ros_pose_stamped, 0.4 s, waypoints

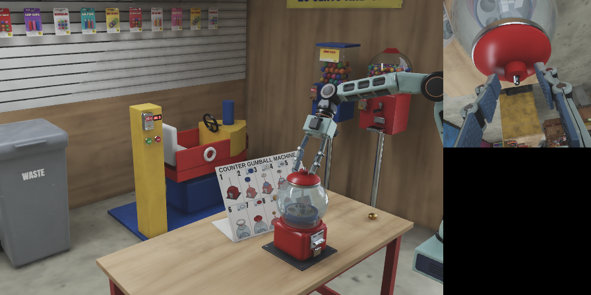R 481 245 1073, -9 56 -82, -99 -15 0, 53. Base. Camera -413 1361 1604, 73 -60 -31, -64 -77 0
pose: {position: {x: 0.4809, y: 0.2449, z: 1.0733}, orientation: {x: -0.724, y: 0.623, z: 0.226, w: 0.192}}
gripper: {position: 0.0534}
base: {forward: 0.0000, left: 0.0000, turn_left: 0.000}

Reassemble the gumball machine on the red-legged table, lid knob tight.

pose: {position: {x: 0.4812, y: 0.2421, z: 1.0893}, orientation: {x: -0.724, y: 0.623, z: 0.225, w: 0.192}}
gripper: {position: 0.0543}
base: {forward: 0.0000, left: 0.0002, turn_left: 0.000}
